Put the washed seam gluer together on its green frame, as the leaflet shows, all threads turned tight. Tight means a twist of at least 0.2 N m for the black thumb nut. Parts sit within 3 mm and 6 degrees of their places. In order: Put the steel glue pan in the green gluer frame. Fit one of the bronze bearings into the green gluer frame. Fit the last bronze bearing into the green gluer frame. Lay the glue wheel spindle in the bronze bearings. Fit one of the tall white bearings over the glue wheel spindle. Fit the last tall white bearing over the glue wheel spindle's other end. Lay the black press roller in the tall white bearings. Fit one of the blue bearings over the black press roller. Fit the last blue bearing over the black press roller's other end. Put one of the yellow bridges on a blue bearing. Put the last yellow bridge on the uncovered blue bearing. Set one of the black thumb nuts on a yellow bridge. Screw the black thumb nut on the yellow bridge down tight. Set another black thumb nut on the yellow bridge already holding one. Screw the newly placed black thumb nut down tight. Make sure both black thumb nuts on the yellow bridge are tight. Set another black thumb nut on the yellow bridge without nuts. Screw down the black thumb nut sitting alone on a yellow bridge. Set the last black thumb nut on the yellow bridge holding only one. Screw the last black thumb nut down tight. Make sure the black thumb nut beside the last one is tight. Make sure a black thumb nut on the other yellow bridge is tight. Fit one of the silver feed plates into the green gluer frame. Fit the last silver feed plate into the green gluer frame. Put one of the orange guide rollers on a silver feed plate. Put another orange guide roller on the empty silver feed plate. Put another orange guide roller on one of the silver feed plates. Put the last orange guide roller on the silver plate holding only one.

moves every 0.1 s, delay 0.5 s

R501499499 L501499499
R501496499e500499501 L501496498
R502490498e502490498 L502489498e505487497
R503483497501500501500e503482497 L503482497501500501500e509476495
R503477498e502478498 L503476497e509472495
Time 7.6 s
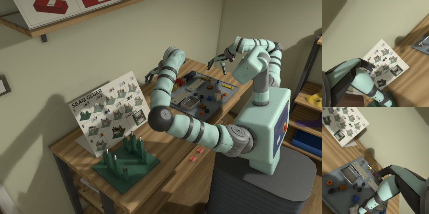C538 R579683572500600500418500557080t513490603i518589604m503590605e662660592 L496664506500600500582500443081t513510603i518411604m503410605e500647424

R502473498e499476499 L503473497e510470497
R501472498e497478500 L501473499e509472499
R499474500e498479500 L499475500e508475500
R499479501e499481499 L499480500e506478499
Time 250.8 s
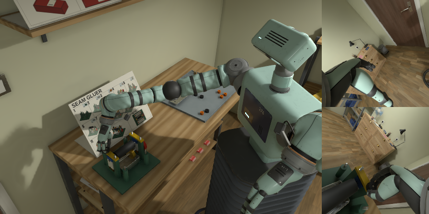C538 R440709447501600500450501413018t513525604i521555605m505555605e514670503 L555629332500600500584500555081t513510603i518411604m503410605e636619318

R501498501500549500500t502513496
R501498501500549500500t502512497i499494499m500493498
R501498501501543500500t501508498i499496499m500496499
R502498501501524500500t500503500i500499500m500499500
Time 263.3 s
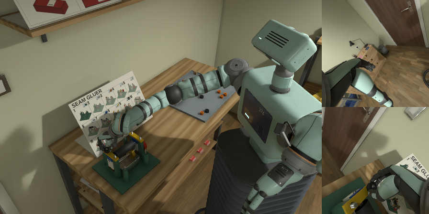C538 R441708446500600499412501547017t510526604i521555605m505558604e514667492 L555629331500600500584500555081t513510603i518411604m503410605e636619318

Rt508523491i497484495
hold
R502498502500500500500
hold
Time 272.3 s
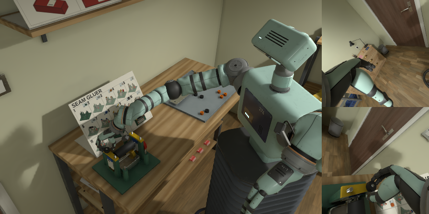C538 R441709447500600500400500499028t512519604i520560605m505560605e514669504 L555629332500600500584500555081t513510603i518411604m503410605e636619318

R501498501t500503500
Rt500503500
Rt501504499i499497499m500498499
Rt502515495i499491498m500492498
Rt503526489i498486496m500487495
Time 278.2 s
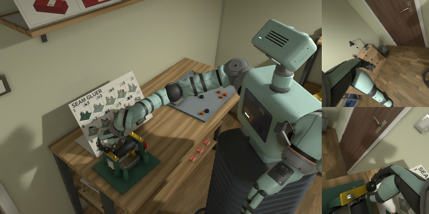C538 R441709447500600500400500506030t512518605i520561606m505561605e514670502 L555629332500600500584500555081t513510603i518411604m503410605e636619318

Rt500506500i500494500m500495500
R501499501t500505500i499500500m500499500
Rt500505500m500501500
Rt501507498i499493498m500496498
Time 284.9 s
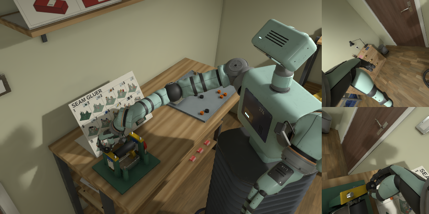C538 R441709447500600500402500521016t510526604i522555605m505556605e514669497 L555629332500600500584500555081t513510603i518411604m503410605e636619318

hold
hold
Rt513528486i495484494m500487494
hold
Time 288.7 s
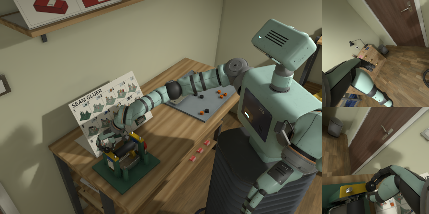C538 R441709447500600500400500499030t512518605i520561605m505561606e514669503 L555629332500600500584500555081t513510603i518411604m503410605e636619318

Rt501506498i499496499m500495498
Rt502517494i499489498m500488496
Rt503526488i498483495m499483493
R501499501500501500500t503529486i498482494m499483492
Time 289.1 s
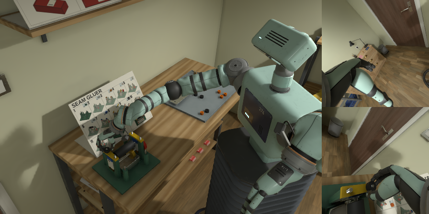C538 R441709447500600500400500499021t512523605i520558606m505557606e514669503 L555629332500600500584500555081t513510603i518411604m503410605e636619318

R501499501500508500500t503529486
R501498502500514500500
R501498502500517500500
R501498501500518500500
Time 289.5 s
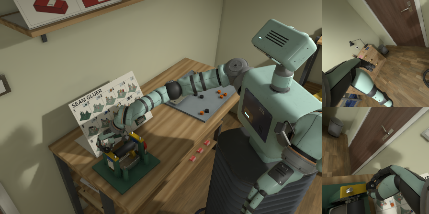C538 R441709447500600500400500499017t513526604i521557605m505555605e514669503 L555629332500600500584500555081t513510603i518411604m503410605e636619318

R501498502500518500500
R502498502500517500500t508529487
R502498502500517500500
R502499503500517500500
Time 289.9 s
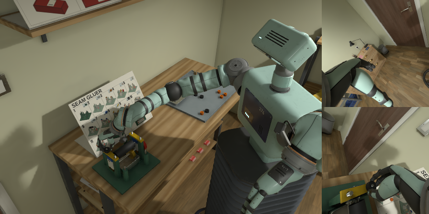C538 R441709447500600500402500517016t510526604i522555605m504555605e514669499 L555629332500600500584500555081t513510603i518411604m503410605e636619318

R502498503500511500500t512528487i495485495m501483493
hold
hold
Rt512528486i495483493m499485493
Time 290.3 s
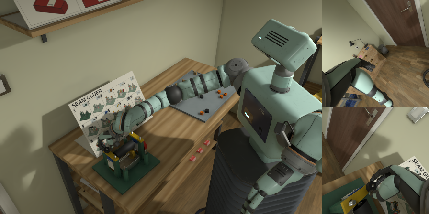C538 R441709446500600500410500543015t507527603i523554605m504555605e514668492 L555629332500600500584500555081t513510603i518411604m503410605e636619318

hold
hold
hold
hold
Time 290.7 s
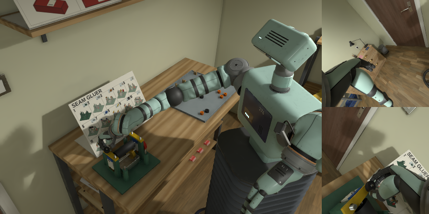C538 R441709447500600500414500551015t509527604i522556605m506554605e514668489 L555629332500600500584500555081t513510603i518411604m503410605e636619318

Rt512529486i499482494m498486494
hold
hold
hold
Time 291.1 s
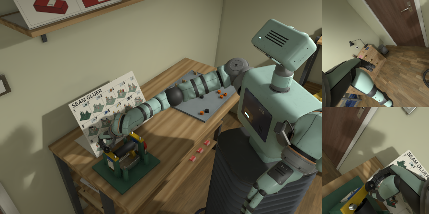C538 R441709447500600500414500551015t509527604i519556605m506553605e514668489 L555629332500600500584500555081t513510603i518411604m503410605e636619318

Ri497481493m500492496
hold
hold
hold
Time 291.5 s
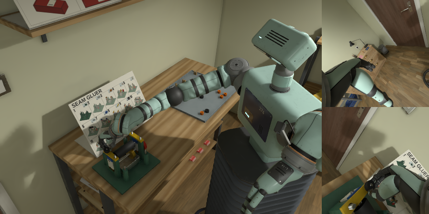C538 R441709448500600500414500551014t511527604i520557605m505550604e514668489 L555629332500600500584500555081t513510603i518411604m503410605e636619318

hold
hold
R500499500500500500500
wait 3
Rt507518493i499488496m500496498
Rt501503500i500498500m500499500
Rt500499500i500501500m500501500
Rt500499500i499501500m500502500
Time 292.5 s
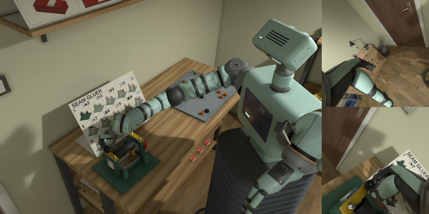C538 R441709448500600500414500551013t512527604i520557605m505549604e514668489 L556629332500600500584500555081t513510603i518411604m503410605e636618318

Rt501499500i499502500m500502500
Rt501499500i500503500m500503500
Rt502493500i500506500m500509501
Rt502492500i501504500m501511501
Rt502495500i501501500m501510501
Rt501499500i501498500m501503500
R502498502500494500500i500497500
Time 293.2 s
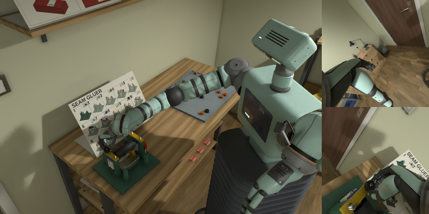C538 R441709448500600500414500551018t510524604i519559605m504551604e514668489 L555629332500600500584500555081t513510603i518411604m503410605e636619318

R501498500499480500500
R500498499499470500500
R500498501500466500500
R501498502500470500500
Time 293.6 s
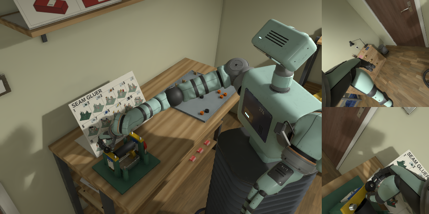C538 R441709447500600500414500551032t513517604i520563606m505562605e514668489 L555629332500600500584500555081t513510603i518411604m503410605e636619318

R501499502499484500500
hold
hold
R501498500500500500500t500504500i500495500m500496500
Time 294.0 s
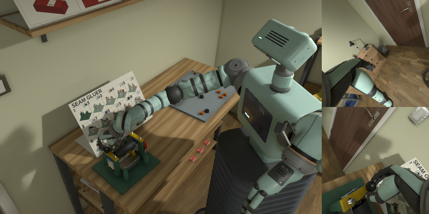C538 R441709447500600500402500521030t513518604i520560605m506561605e514670499 L555629332500600500584500555081t513510603i518411604m503410605e636619318

R501498501
Rt500504500i500494499m500496500
Rt500503500i500499499m500496500
Rt500503500m500501500
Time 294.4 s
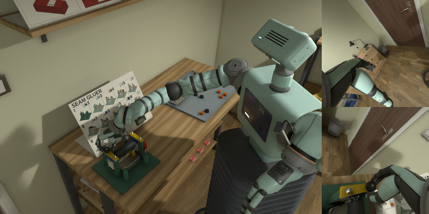C538 R441709447500600500400500500030t513518604i520560605m506561605e514670503 L555629332500600500584500555081t513510603i518411604m503410605e636619318

Rt500503500
Rt500499500i499500500m500499500
Rt500508498i499495499m499494499
Rt501516495i499491498m499490497
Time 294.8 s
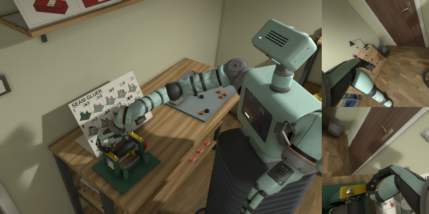C538 R441709447500600500400500500023t513522604i520557606m506558605e514670503 L555629332500600500584500555081t513510603i518411604m503410605e636619318

Rt501517494i499490497m499490496
R501498501500503500500t502519493i499489497m500490496
R501498501500510500500t502519493
R501498501500515500500t502521492i498489497m500489496
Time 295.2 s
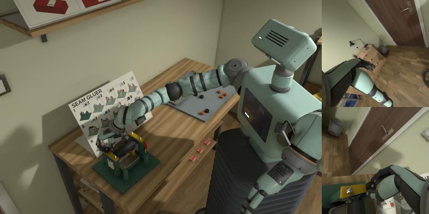C538 R441709447500600500400500500022t513523604i520559605m506558605e514670503 L555629332500600500584500555081t513510603i518411604m503410605e636619318

R501498501500517500500
R501498502500517501500t504524490i497487496m499487495
R502499503500518501500t506527488i497486496m499485494
R502498503500518500500t508528487i497486495
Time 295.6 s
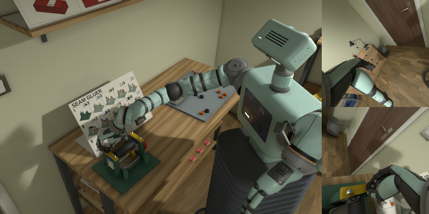C538 R441709447501600500400501507018t513526604i521556605m505556605e514670501 L555629332500600500584500555081t513510603i518411604m503410605e636619318

R502498503500518500500t510527488m500484493e499492481
R502498503500515500500
R502498502500508500500
hold
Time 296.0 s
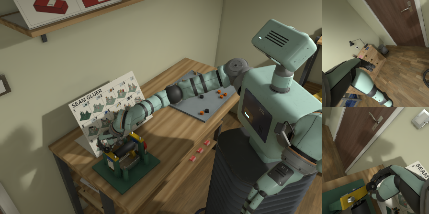C538 R441709446500600500405500532017t508527603i521556605m505556605e514670495 L555629331500600500584500555081t513510603i518411604m503410605e636619318

Rt511527487i497484495m499487494
hold
hold
hold
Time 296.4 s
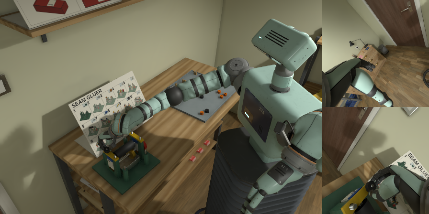C538 R441709447500600500413500550016t508527603i520556605m506554605e514668490 L555629332500600500584500555081t513510603i518411604m503410605e636618318

Rt512527487i497483494
hold
hold
hold
Rt513527487
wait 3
Rt514528487
hold
Rt509517494i498489497m499492497
Rt501503499i500498499m500499499
Rt500499500i500501500m500501500
Rt500499500i500501500m500502500
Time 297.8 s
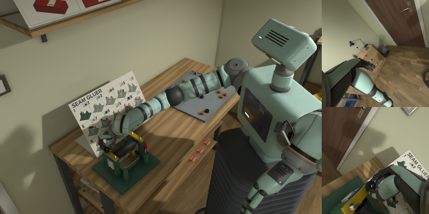C538 R441709447500600500414500550017t509526603i521557605m505555605e514668489 L555629332500600500584500555081t513510603i518411604m503410605e636618318

Rt501498500i499502500m500502500
R501499501t501498500i499502500m500502500
Rt502493500i499505500m500505500
Rt503494501i500504500
Ri500501500m500502500
Ri500498500
R501498501500495500500t501500500
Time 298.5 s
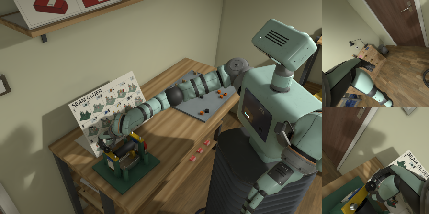C538 R441709447500600500414500551022t509524603i520560605m505557605e514668489 L555629332500600500584500555081t513510603i518411604m503410605e636618318

R501498501500481500500
R501498502500469500500
R501499503500465500500
R501498502500470500500
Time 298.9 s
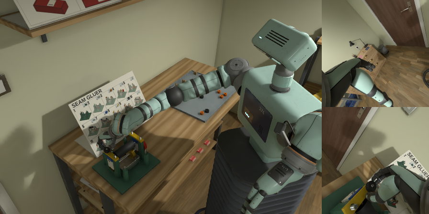C538 R441709447500600500414500551031t512518604i520562605m505561605e514668489 L555629332500600500584500555081t513510603i518411604m503410605e636618318

R501498501499484500500
hold
hold
Rt501504500i500495500m500496500
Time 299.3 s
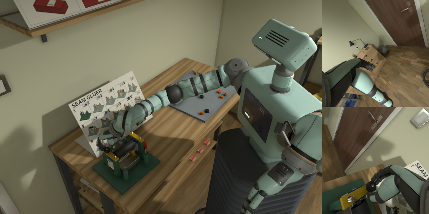C538 R441709447500600500402500520030t512518604i520561605m505561605e514669496 L555629332500600500584500555081t513510603i518411604m503410605e636618318

hold
Rt500504500i500495500m500496500
Rt500504500i500499500m500501500
hold
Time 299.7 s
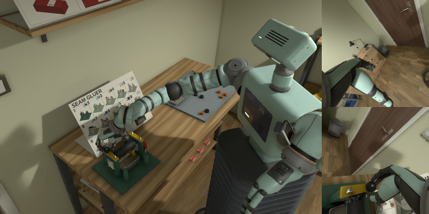C538 R441709447500600500400500499030t512518604i520561605m505561605e514670503 L555629332500600500584500555081t513510603i518411604m503410605e636618318

Rt500503500
Rt500501500i500496499m500498500
Rt501509497i499491498m500494498
Rt501513496i499490498m500492498
